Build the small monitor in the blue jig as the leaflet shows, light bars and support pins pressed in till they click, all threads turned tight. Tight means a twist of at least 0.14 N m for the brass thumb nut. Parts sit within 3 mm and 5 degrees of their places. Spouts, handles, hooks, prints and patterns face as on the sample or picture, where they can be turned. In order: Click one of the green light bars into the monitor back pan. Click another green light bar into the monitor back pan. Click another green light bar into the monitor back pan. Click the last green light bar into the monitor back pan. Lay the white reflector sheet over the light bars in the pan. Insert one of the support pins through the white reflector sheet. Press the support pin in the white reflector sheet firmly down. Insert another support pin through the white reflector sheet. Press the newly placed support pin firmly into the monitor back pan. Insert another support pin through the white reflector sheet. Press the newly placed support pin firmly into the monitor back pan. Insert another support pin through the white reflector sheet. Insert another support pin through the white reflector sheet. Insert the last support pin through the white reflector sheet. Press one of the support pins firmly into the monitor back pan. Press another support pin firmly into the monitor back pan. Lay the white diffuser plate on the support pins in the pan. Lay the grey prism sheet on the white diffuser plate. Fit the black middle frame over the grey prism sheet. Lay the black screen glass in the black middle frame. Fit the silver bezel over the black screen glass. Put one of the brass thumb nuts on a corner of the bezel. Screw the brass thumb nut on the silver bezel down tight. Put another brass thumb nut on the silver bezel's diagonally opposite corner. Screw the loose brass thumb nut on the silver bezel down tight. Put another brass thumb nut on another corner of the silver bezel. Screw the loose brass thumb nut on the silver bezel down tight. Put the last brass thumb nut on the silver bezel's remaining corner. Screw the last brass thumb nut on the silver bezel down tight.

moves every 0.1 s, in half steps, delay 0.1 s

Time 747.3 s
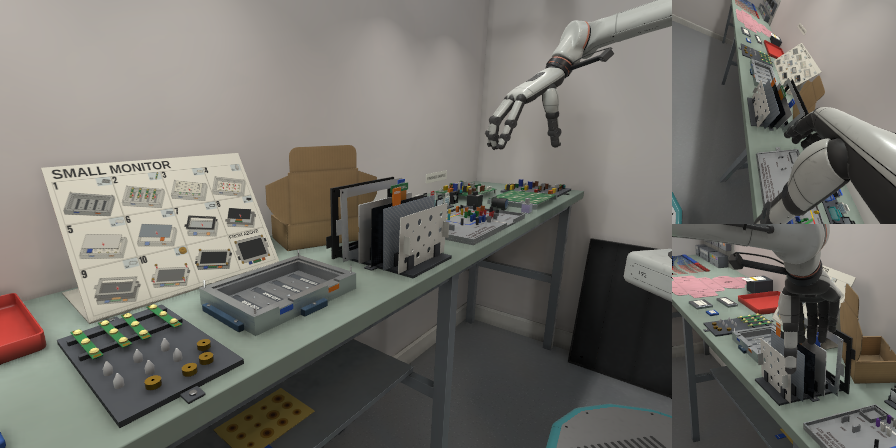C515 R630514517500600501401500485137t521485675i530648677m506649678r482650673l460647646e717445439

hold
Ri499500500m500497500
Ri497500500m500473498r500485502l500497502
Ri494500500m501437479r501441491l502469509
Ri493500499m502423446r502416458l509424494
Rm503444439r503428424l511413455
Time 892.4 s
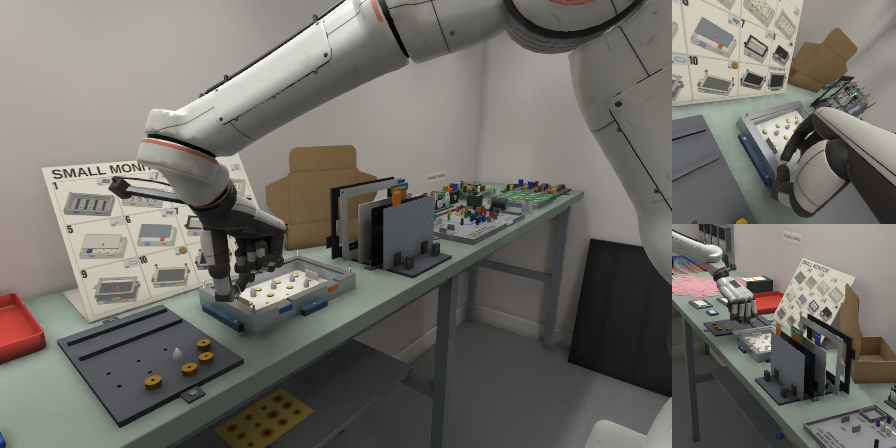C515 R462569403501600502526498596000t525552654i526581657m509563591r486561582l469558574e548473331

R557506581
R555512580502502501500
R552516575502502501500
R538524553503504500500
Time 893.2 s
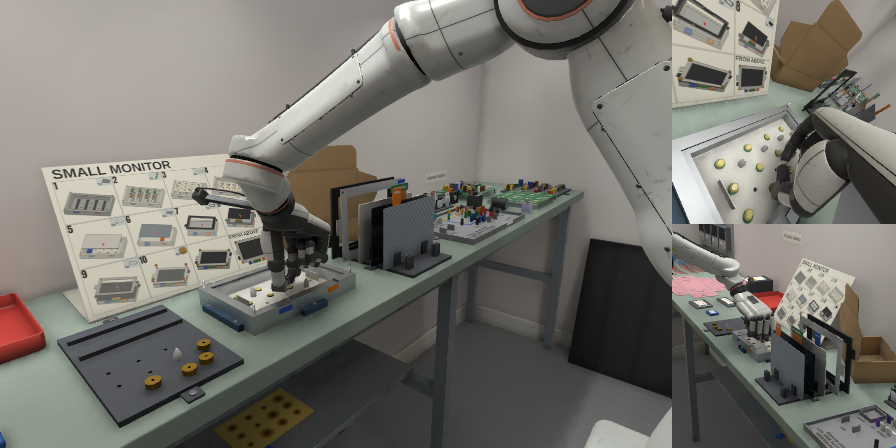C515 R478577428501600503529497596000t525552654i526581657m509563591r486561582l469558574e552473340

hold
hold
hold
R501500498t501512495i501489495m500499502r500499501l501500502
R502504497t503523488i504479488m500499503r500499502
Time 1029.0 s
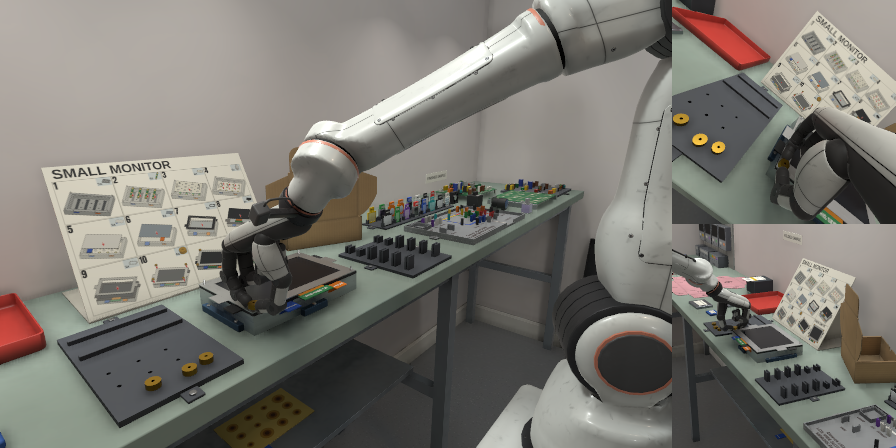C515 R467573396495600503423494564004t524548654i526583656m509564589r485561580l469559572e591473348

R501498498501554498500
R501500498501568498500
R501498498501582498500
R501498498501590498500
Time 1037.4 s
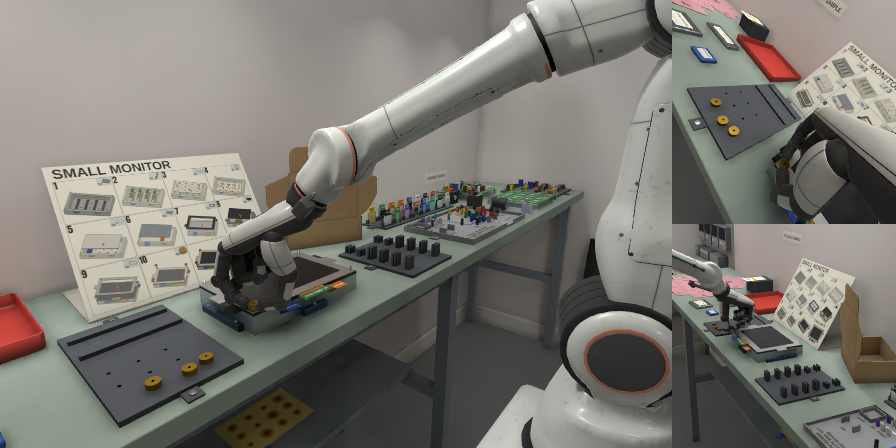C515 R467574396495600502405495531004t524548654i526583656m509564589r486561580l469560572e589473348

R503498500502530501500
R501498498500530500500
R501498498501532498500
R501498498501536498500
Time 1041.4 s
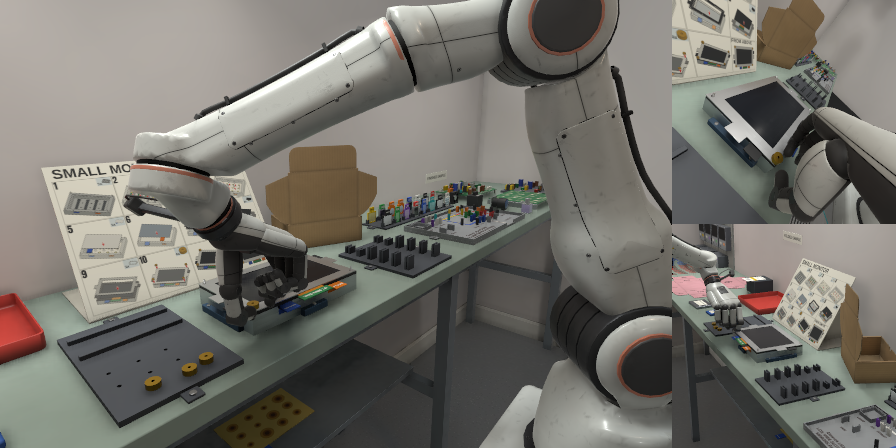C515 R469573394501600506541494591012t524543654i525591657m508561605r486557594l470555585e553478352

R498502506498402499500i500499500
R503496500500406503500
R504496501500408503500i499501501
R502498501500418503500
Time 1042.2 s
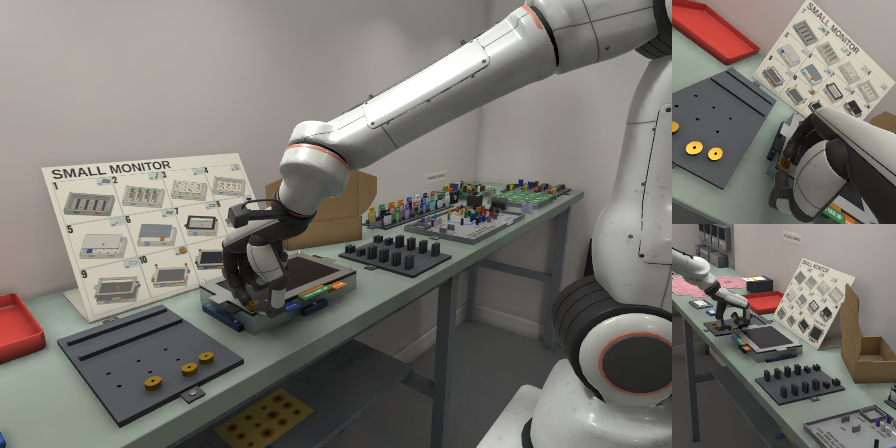C515 R467573396497600504426495567012t524543654i525590657m508561605r486557594l470555585e589473349

R500498503500464503500
R500498503499468502500i500500499
R500498503499470502500
R500498503499470502500
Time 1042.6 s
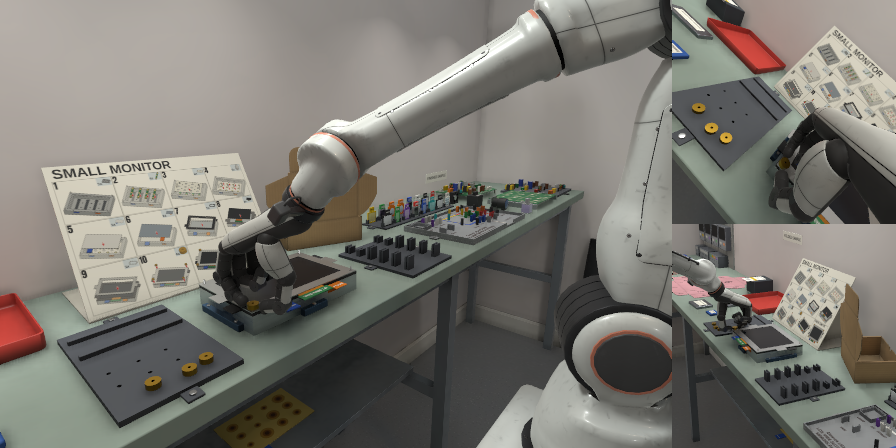C515 R467573396496600504410495544012t524543654i525590656m508561605r486557594l470555585e591473348

R500500503499470502500
R502498501499468502500
R500498500497466500500
R499498502497464500500
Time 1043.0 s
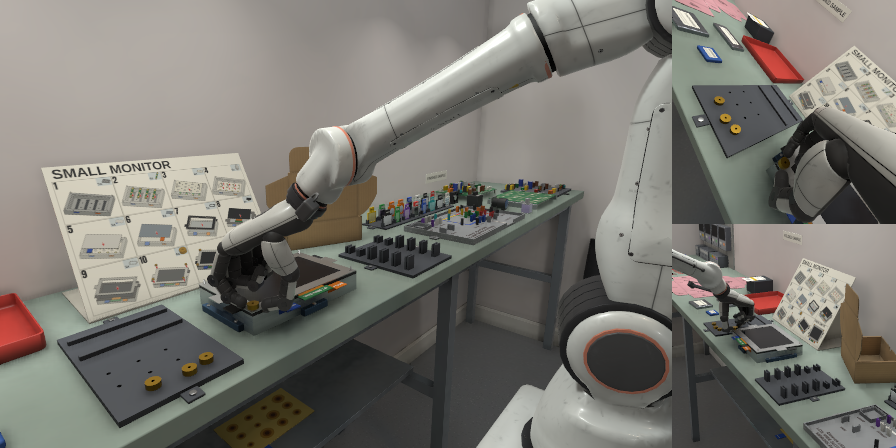C515 R467573396495600503402494521012t524543654i525590656m508562605r486557594l470555585e589473348

R499500502499460502500
R502500501499454502500
R500498500497448500500
R499498502497440500500
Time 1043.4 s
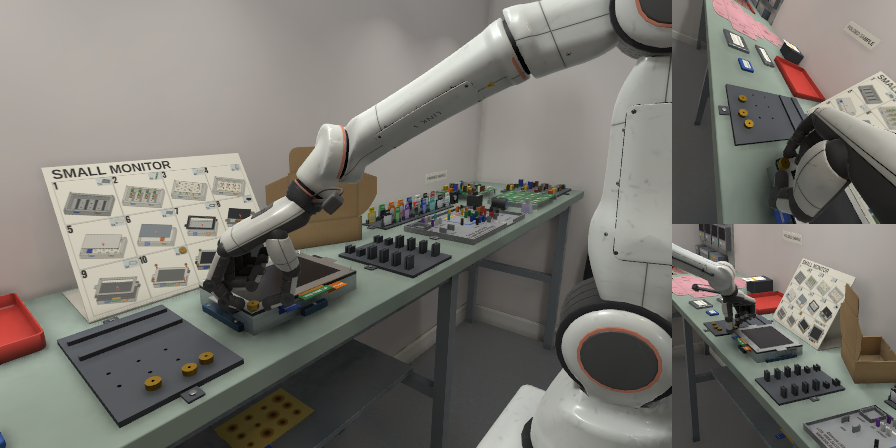C515 R467574396494600501401494489012t524543654i525590656m508562605r486557594l470555585e583473351

R499500502498430499500
R500502500498428499500t500504501i500496501
R500502500498430499500t500505501
R502500501497444498500i500495500
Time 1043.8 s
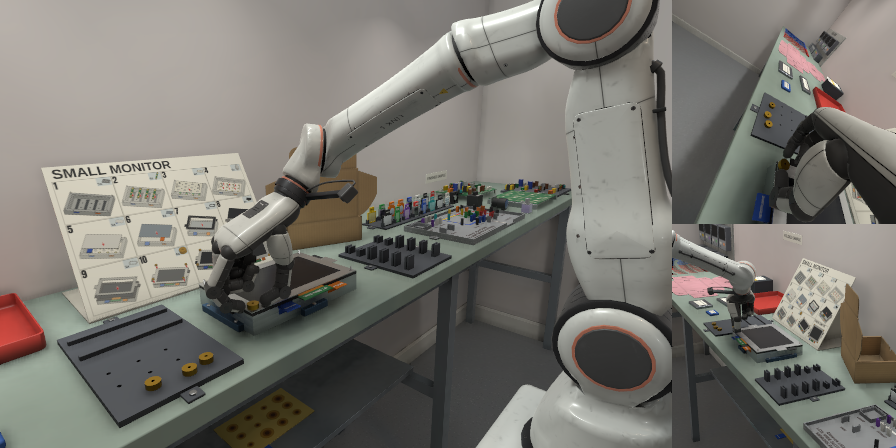C515 R466573396494600499419495441009t524545655i525589657m508561605r486557594l470555585e571474360

R502500501497470498500t500503500i501494500
Rt500498499i501494499
Rt500499499i500499499
Rt500501498i500498498m500501499r500500499l500500499
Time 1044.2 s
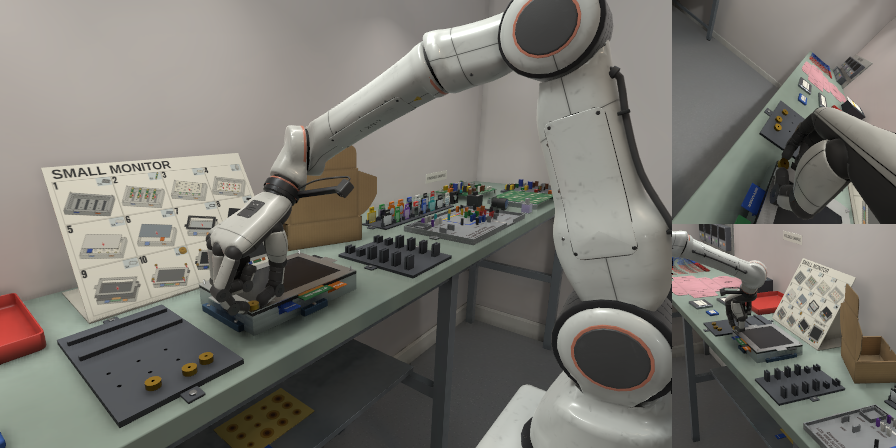C515 R466574396495600497433494426006t524546655i525585658m508561605r486557594l470555585e564476366

R504500501501512498500t501505498i501496497m501500496r500500496l501500496
R504498501500538500500t501505498i501494497m501500495
R506498499500560500500m500500495r500500496l501501496
R507498500502572501500t501505499m500500495r500500496l501501496
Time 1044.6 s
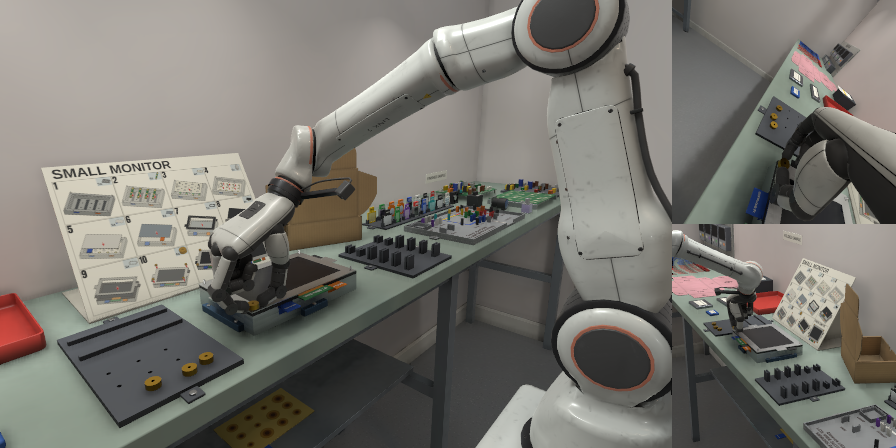C515 R466574396496600497420495441004t524548654i526584656m509562600r486557590l470555581e567475364

R507496500502576501500i501495498m500500496r500500496
R506496502502568501500m500500496r500501496l501501497
R504498501503558502500m500500496r500501496l500501497
R504498501503552502500i501494498m500500496r499501496l500501497
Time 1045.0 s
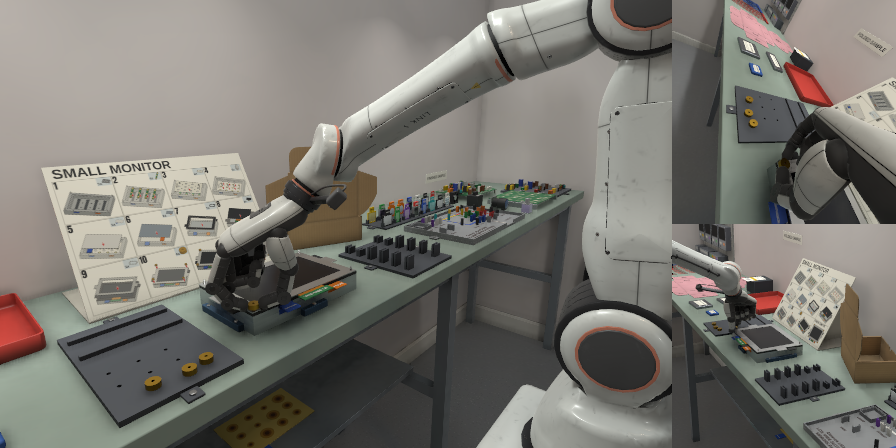C515 R467574396495600499401495489003t524549654i526584656m509562595r486557585l470557577e580473353

R506498499502544501500m500500496r499501496l500501497
R503498500502540501500m500501497l500501497
R503498500502536501500
R503498500502532501500t501505498m500502498r500502498l500501498
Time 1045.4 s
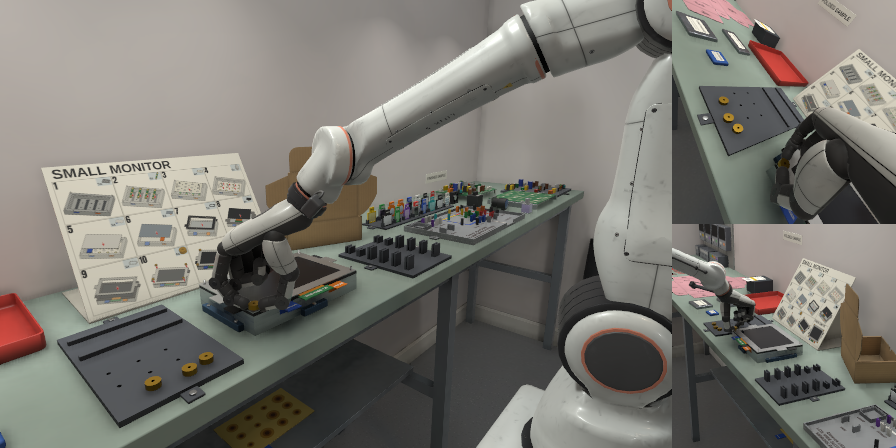C515 R467574396495600501403495522003t524548654i526583656m509562590r486558581l469558573e588473348

R503498500503530500500
R503498500503530500500
R501498498500530500500r499502499
R501498498500532500500
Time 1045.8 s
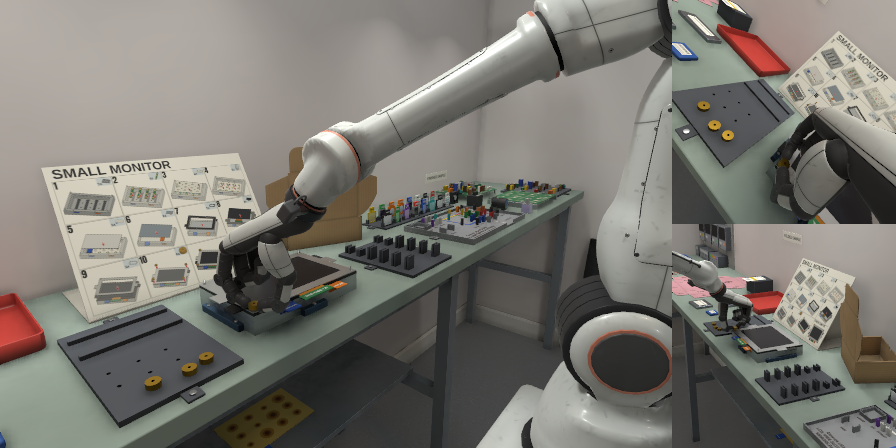C515 R467574396495600503410494544004t524549654i526583656m509564589r486560579l469559572e591473347

R503498500500534500500
R503498500500538500500
R503498500501544498500
R501498498501554498500
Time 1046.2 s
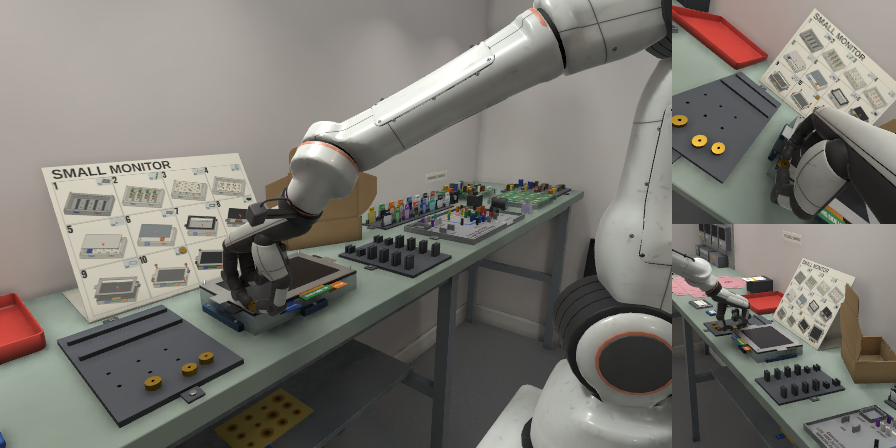C515 R468574396495600503426494567004t524549654i526584656m509564589r485561579l469559572e591473348

R501498498501562498500
R500498500501572498500
R501500498501584498500
R501500498501592498500
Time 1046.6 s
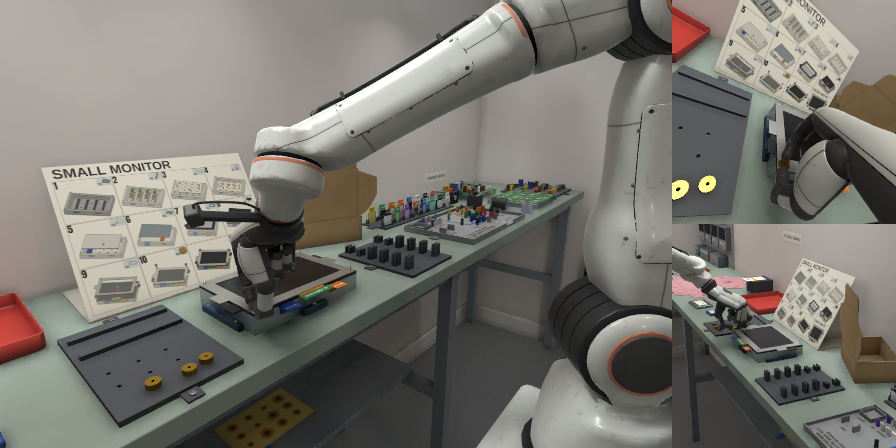C515 R468573396497600505460494591004t524548654i526583656m509564589r485561579l469559572e583473351

R501498498500594497500
R500500497498598496500
R500500497498600496500
R501502498498600496500
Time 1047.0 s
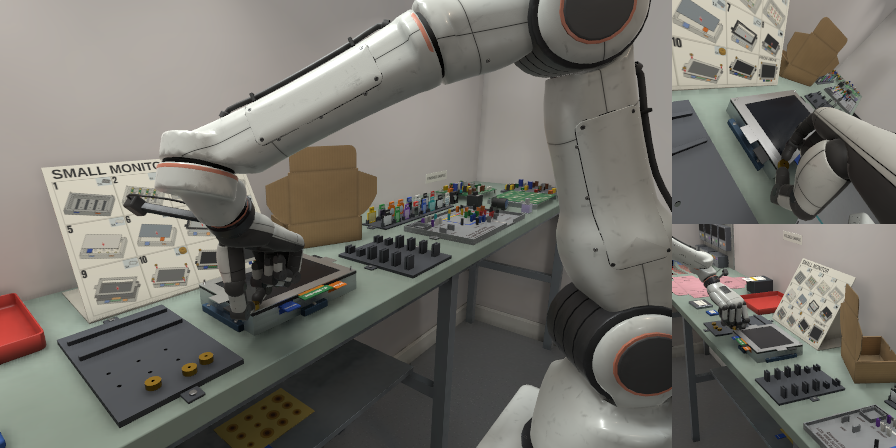C515 R468573396500600506538495592004t524548654i526583656m509564589r485561579l469559572e560476352

R501502498497602498500
R500502497497602498500t502507497i500495498
R500502497497602498500
R500502500496602499500
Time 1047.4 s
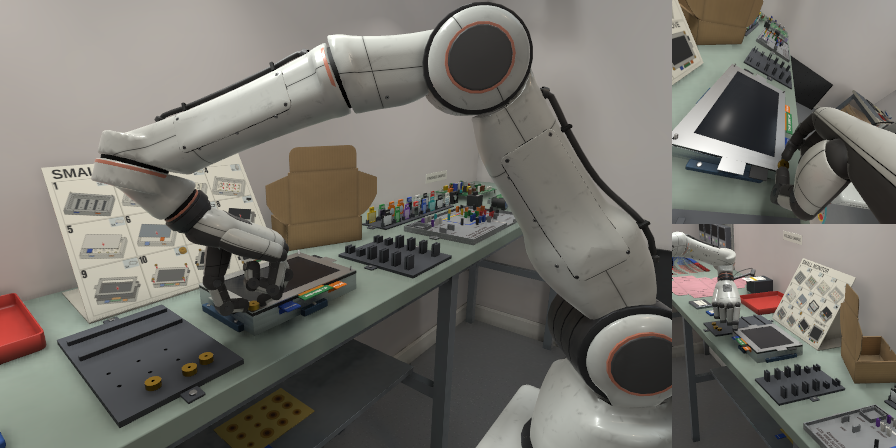C515 R468573395504600504591495540004t524548654i526583656m509564589r485561579l469559572e538485357

R500502500494602501500
R500500500494594501500t501504499i500497499
R500500500496580499500t500501500i500499500
R500500500494556501500t500499500i500501500
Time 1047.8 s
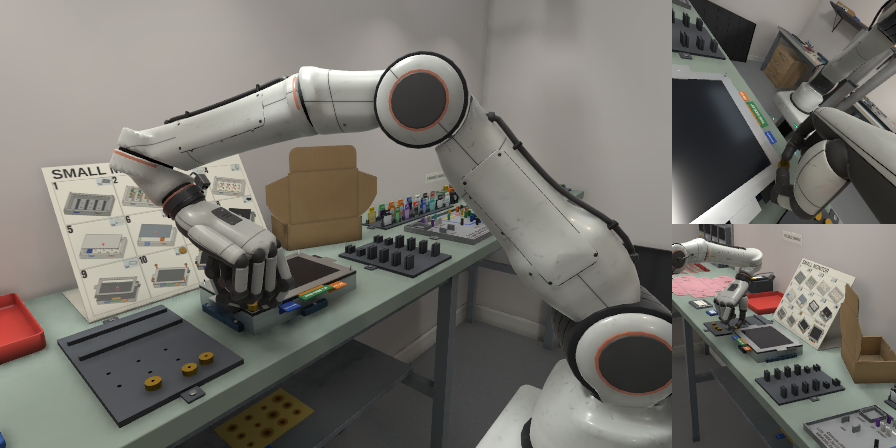C515 R467573395505600500595496469004t524548654i525583657m509564589r485561579l469559572e528494367

R501500498496528502500t500498500i500501500
Rt501497500i500502500
Rt501497500i500503500
Rt500496500i499506499m500499505r500499502l500499502
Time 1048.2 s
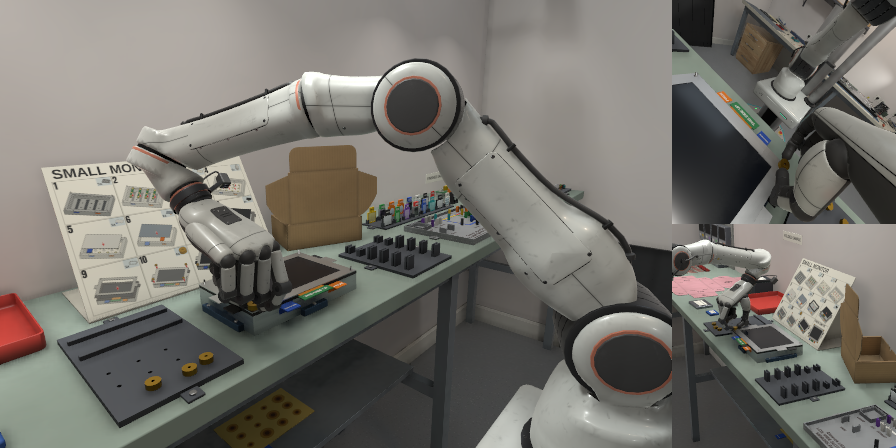C515 R467574395504600498588495452008t524546654i525585657m509564589r485561579l469559572e528495371

R503498500499490502500t500498500i499504499m500498510r500497509l501497507
R503498500499464502500i499502500m500498512r501499507l500498506
R503498500500438500500m500499510r501499504l501498508
R504498498500416500500m500500506r500497505l501499505
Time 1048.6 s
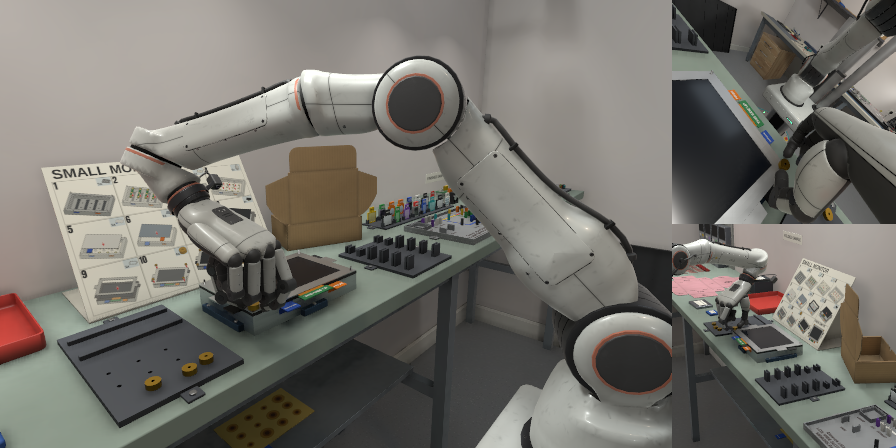C515 R467574395504600498595496469012t524543654i525590656m509562600r486559586l469557578e528495370

R506498499501404498500r500497505l501499506
R506498499503398500500m500500502l501500503
R504498501502398501500r500500503
R504496501502400501500r500501502
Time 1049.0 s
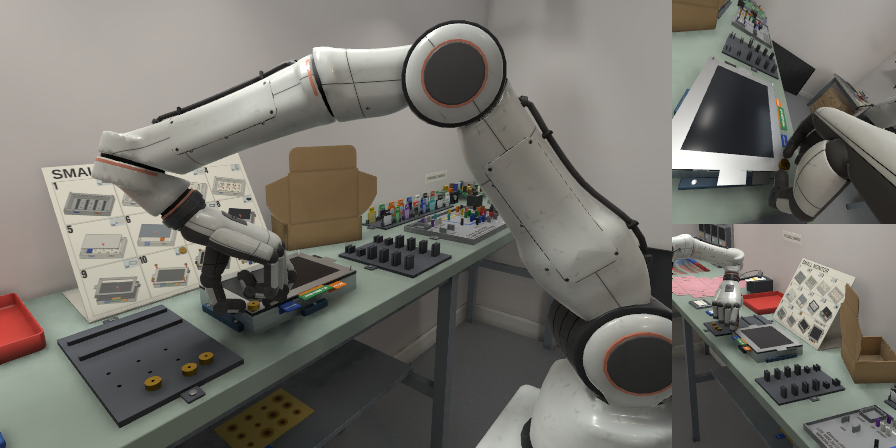C515 R468574395504600502591496540012t524543654i525590656m509561604r486556591l470555584e534489360

R504496501503400500500
R503498500502398501500r500501501
R503498500502400501500
R504498501502404501500
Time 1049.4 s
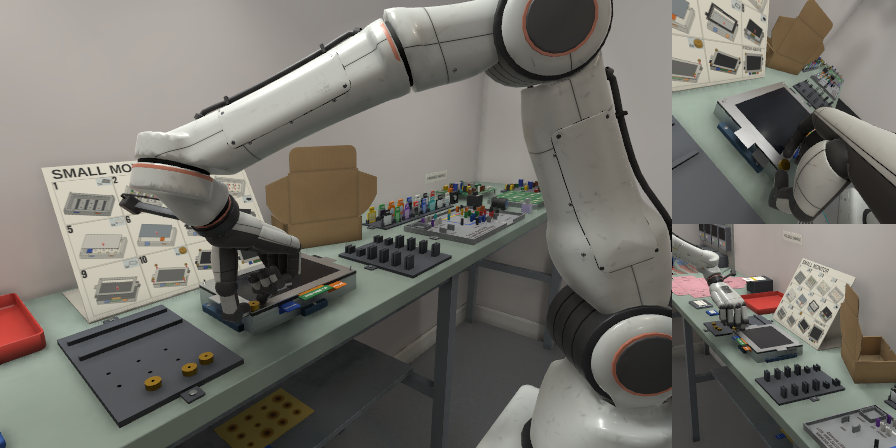C515 R468574396503600504546495589012t524543654i525590657m509561605r486557593l470556584e553478353

R504498501500404503500
R504498501500408503500
R503498502500412503500
R502498501499422502500
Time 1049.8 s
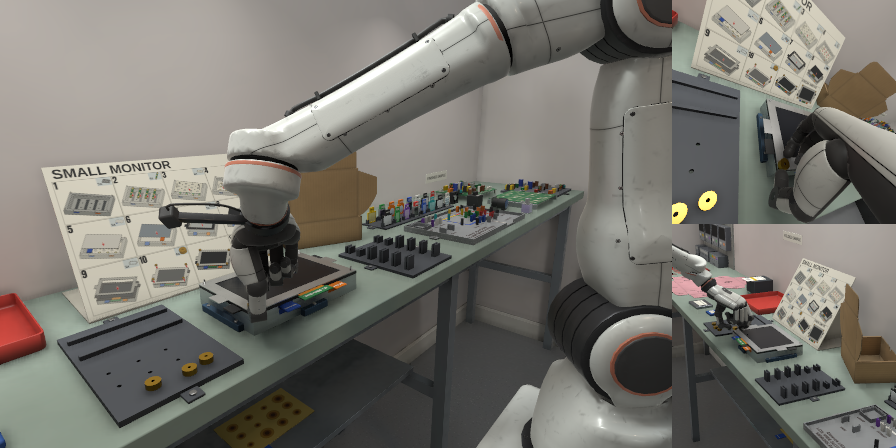C515 R468574396499600506467495594011t524543654i525590656m509561605r486557593l470556584e576473351

R502498501499432502500
R502498501499438504500
R502498501499450504500
R502498501498458503500
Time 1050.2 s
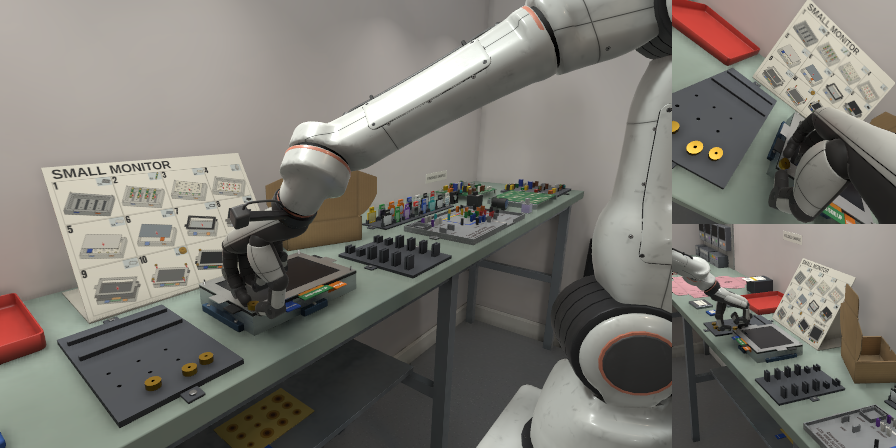C515 R468574396497600505426495567012t524543654i525590657m509561605r486557593l470556584e589473349

R500498503499464502500
R502498504500468503500
R502498501499470502500
R500498503499470502500
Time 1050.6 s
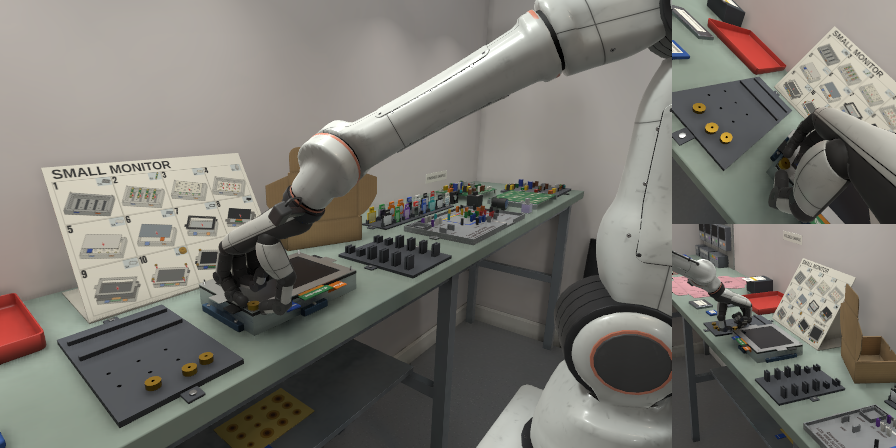C515 R468574396496600504410494544012t524543654i525590657m509561605r486557593l470556584e591473348

R500498503499470502500
R500498503499470502500
R500498500497468500500
R500500500497464500500
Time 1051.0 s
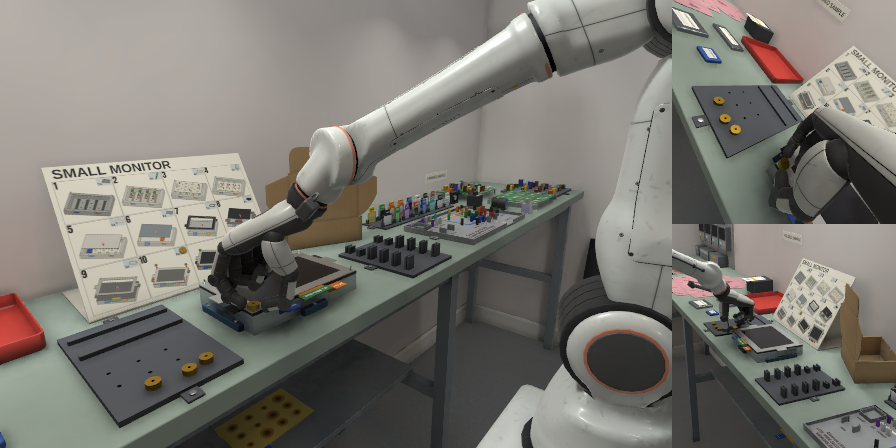C515 R467573396495600503403494522012t524543654i525590657m509561605r486557593l470556584e589473348

R500500503499460502500
R500498503500452500500
R500498500500446500500
R500500500497440500500
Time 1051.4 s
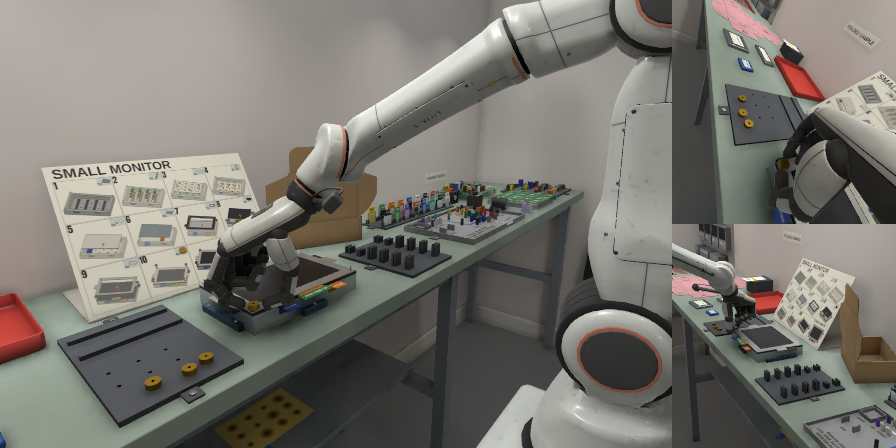C515 R467573396495600502401495488012t524543654i525590657m509561605r486557593l470556584e583473351

R500500500497432500500
R499500502498428499500t500504500i501495500
R500500500498430499500t500505500
R502502501497442498500i501495500
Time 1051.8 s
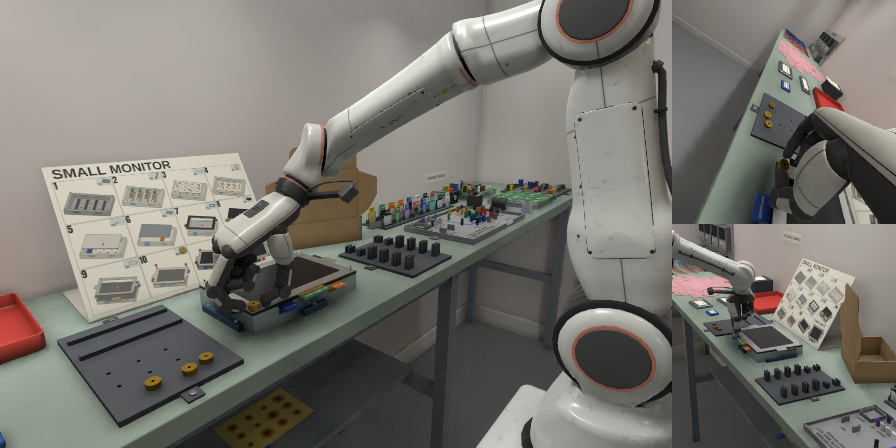C515 R466573396494600499419495441009t524545654i525588657m509561605r486557593l470556584e572474360

R502502501498470496500t500498500i500495500
Rt500498500i500499500
Rt500501499i500498498m499500499r500500499
R504500501t501504498i501496497m500500496r500500496l500500497
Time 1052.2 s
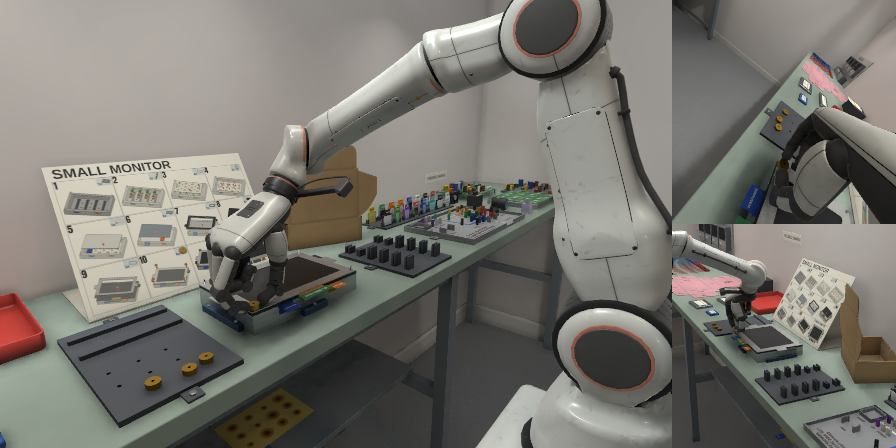C515 R466574396496600497433495426007t524545654i525585657m509561605r486557593l470556584e564476366

R504500501500510500500t501505498i501495497m500500495l501500496
R504498501500536500500i501495498m500500495r500500496l501501496
R507498500500562500500t500504499i501494498m500500495r500500496l501501496
R507498500500574500500m500500496r500500496
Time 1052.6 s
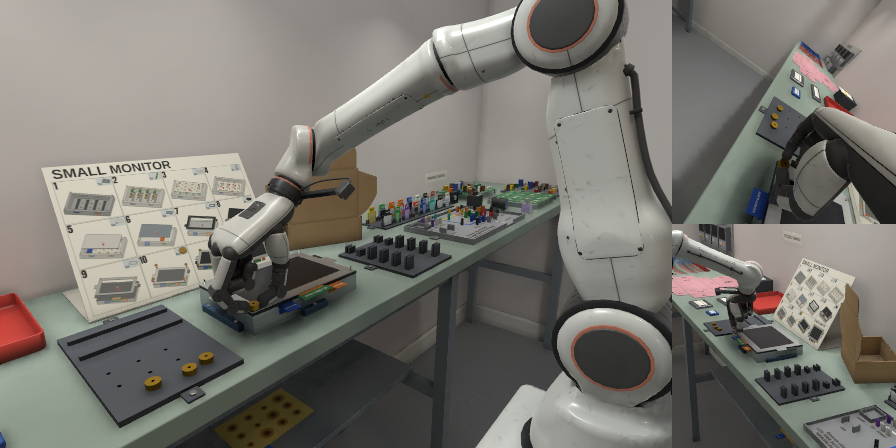C515 R466574396496600498420495440005t525547653i526584656m509561599r486557589l470556580e567475364

R507498500502576501500m500500496r499501496l500501497
R506496502502568504500t501504499m500500496r499501496l500501497
R504496501503558502500m500500496r499501496l500501497
R504498501502550501500m500500496r500501496l500501497
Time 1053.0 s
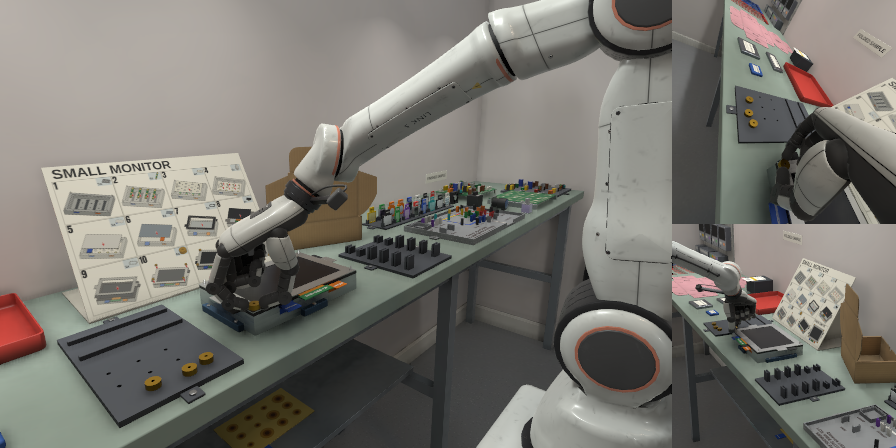C515 R467574396495600499401495489004t524548654i526583656m509562594r486557584l470558576e580473353

R504498501502544501500t501505498i500494498m500501497l500501497
R504498501502540501500r500502498
R503498500503536502500t501505499i501494498m500502498
R503498500503532500500
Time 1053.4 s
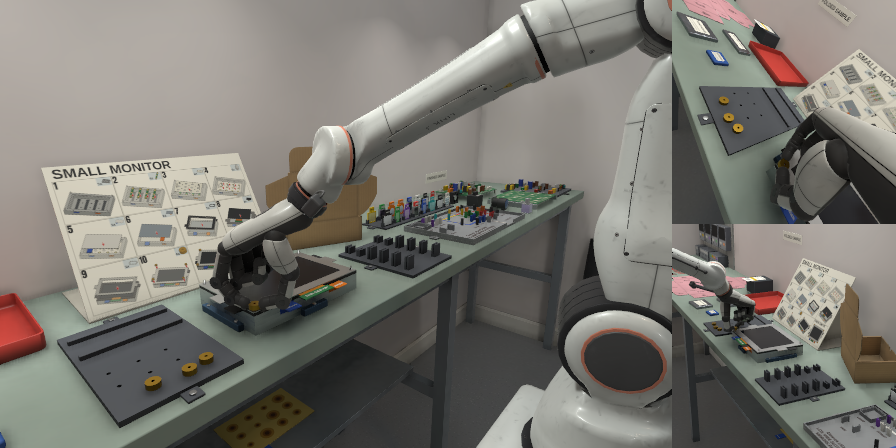C515 R467574396495600501403495522004t524548654i526583656m509563590r486559580l469559573e588473348

R503498500501530498500r499502499
R501500498500530500500
R501500498502532501500
R503498500502532501500
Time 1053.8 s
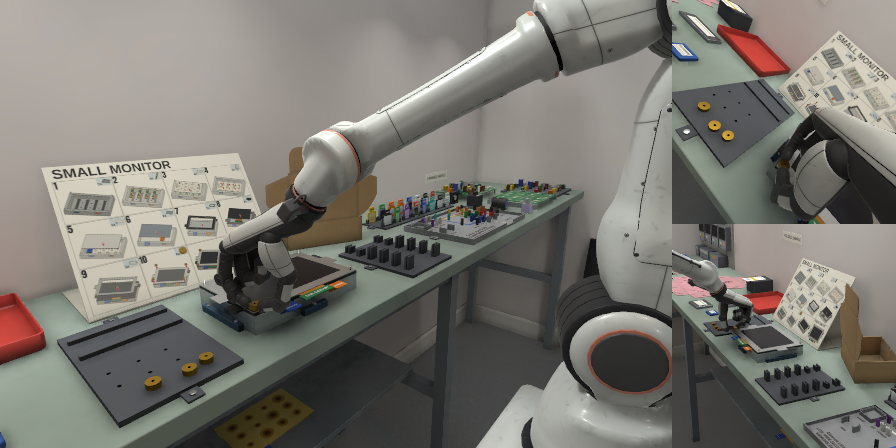C515 R467574396495600503410494544004t524548654i526583656m509564589r485561580l469559572e591473347

R503498500500534500500
R503500500501538498500
R501500498501544498500
R501500498501554498500
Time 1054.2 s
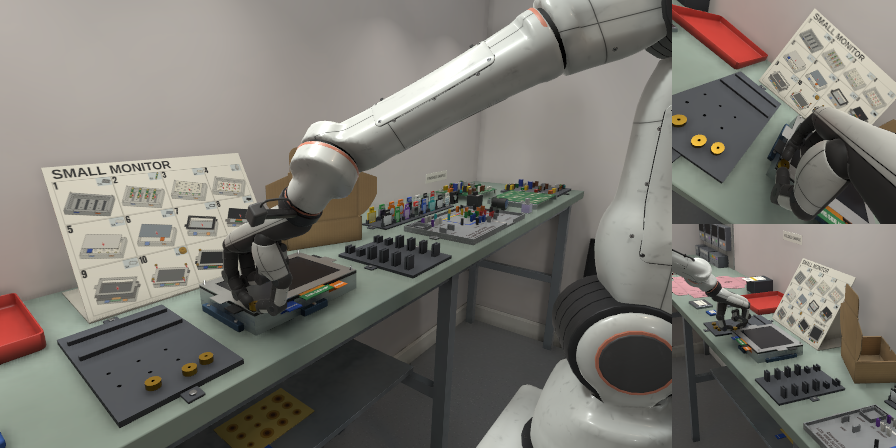C515 R468573396496600504425494566004t524548654i526583656m509564589r485561580l469559572e591473348

R501500498500562500500
R501500498501574498500
R501500498501584498500
R500500497500590497500
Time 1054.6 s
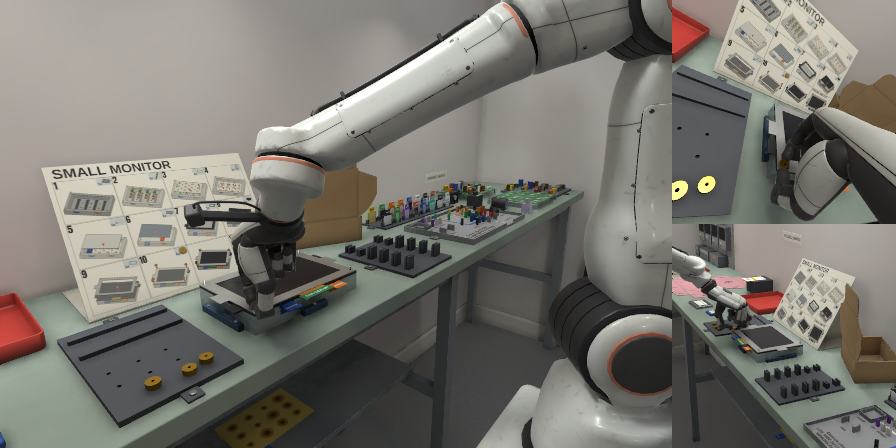C515 R468573396497600505468494594004t523548654i526583656m509564589r485561580l469559572e583473351

R501500496500594497500
R501500496500598497500
R500500497498598496500
R500502497498602496500
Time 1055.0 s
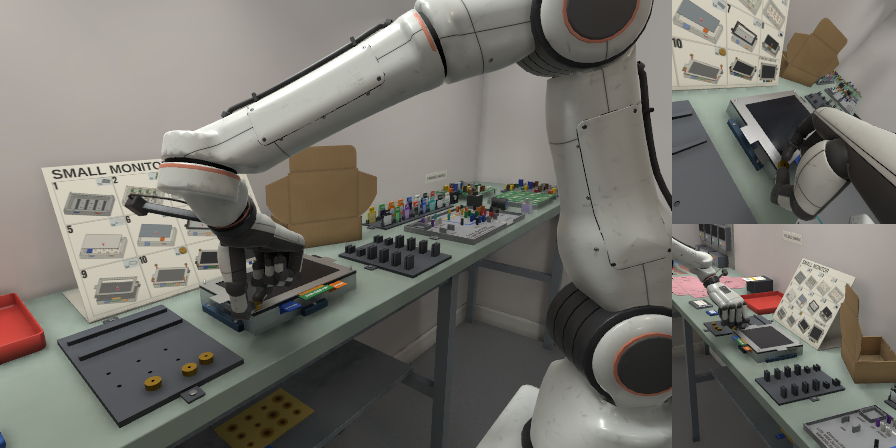C515 R468573396500600506538495592004t523548654i526582656m509564589r485561580l469559572e561476352

R501504496497602498500t503507498i501494498
R500504497497602498500
R500502497495600496500
R498504499494602498500
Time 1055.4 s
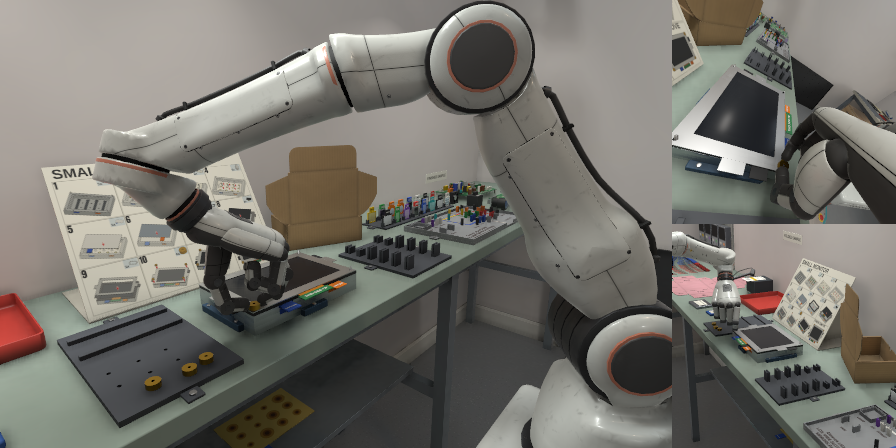C515 R468573395504600504591495540004t524549655i526582657m509564589r485561580l469559572e538485357

R498504499494602501500
R498504499497596500500t501503499i501496499
R500502500496580499500t500501500i500499500
R500502500494556501500t500499500i500501500
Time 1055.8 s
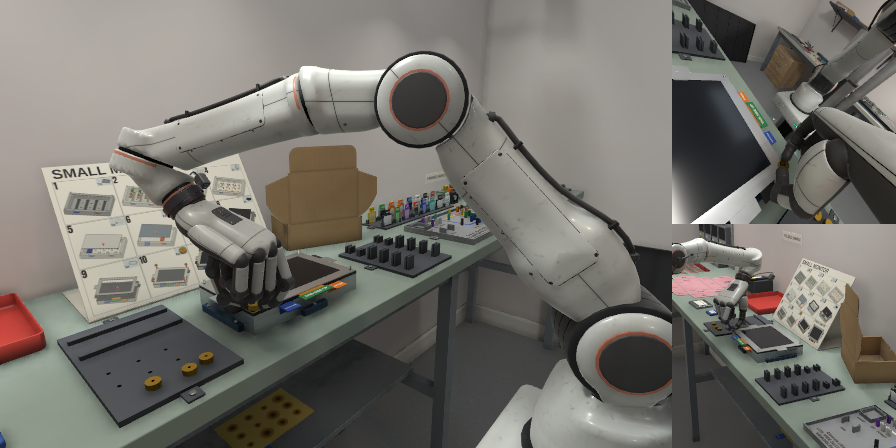C515 R467573395505600501595496469004t525549655i526583657m509564589r485561580l469559572e528494367

R500502500496528502500t500498500i499502500
Rt501497500i500502500
Ri500502500
Rt500494500i499506499m500499505r500498503l501498503
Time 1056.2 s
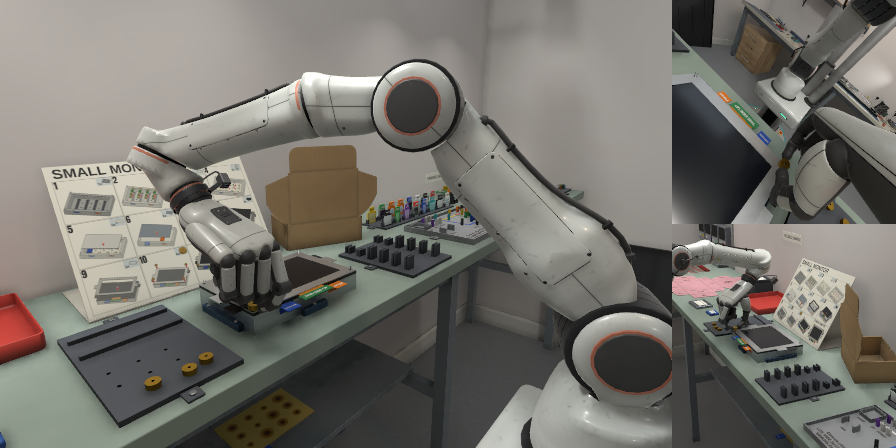C515 R467574395505600499588495452008t525546655i525586658m509564589r485561580l469559572e528496371

R504498498499490502500t500494500m500498510r500497509l501496504
R504498498499464502500i499503499m500498512r500499507l501498507
R504498498500436500500t499497500m500499510r500499504
R504498498500416500500t499500500i500499500m500500506r500500503l501500503
